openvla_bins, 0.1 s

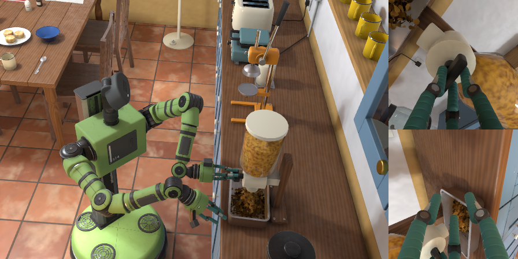R 97 333 1623, 75 54 38, -62 77 14, 41. L 167 185 1745, 100 8 0, 7 -90 44, 22. Camera 1501, 6 -73 -69

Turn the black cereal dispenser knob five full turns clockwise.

128 128 128 128 128 128 101 128 129 128 168 131 128 0
